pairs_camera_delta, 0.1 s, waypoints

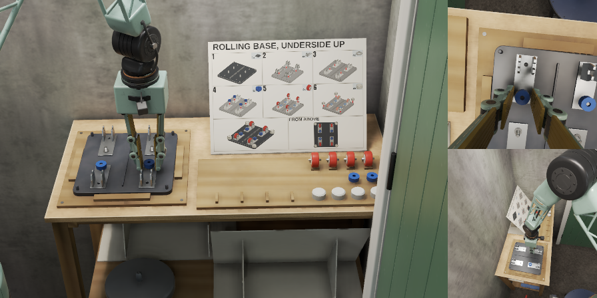R -192 27 1849, 2 81 58, -100 0 4, 35. Base. Camera 1145, -2 -81 -58

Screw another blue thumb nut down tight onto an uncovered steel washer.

position x=+0 y=+0 z=+0 rotation rx=-0.8 ry=-30.9 rz=-22.0 | base forward=+0 left=+0 turn_left=+0.0
